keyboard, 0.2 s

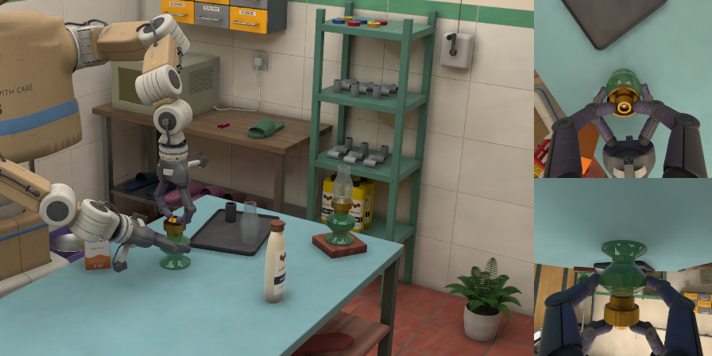R -185 756 1659, 62 47 63, -71 0 70, 61, tips 0 -39 146, 0 38 146. L -182 705 1663, 0 100 0, 68 0 -74, 21, tips 0 21 131, 0 -17 131. Base. Camera 1542, 1 34 94, 100 -3 0

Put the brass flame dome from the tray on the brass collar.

R> x15 L> z5 thumb 0 5 1 index 0 -7 2
